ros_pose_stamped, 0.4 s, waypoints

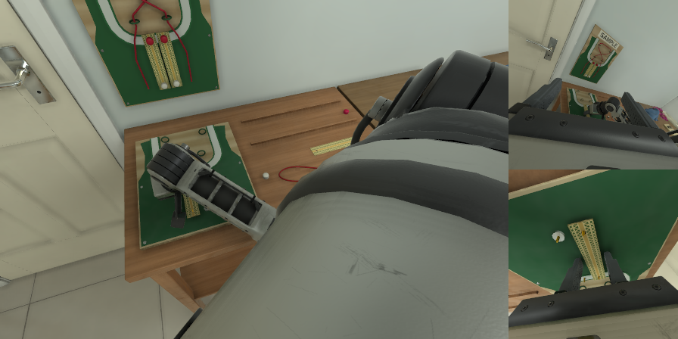R 424 -222 826, 32 -21 -92, 55 84 0, 40. L 398 93 1147, 55 -83 -7, -78 -54 32, 110. Base. Head -52 52. Camera 87 -59 1343, 38 -48 -79, -78 -62 0
right_pose: {position: {x: 0.4244, y: -0.2215, z: 0.8264}, orientation: {x: 0.280, y: 0.940, z: -0.056, w: 0.186}}
right_gripper: {position: 0.0405}
left_pose: {position: {x: 0.3985, y: 0.0933, z: 1.1469}, orientation: {x: 0.692, y: -0.236, z: 0.539, w: 0.418}}
left_gripper: {position: 0.1100}
base: {forward: 0.0000, left: 0.0000, turn_left: 0.000}
head: {pan: -0.902, tilt: 0.907}

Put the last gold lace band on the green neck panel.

right_pose: {position: {x: 0.4200, y: -0.2294, z: 0.8582}, orientation: {x: 0.264, y: 0.945, z: -0.053, w: 0.187}}
base: {forward: -0.0001, left: 0.0000, turn_left: 0.000}
head: {pan: -0.901, tilt: 0.906}
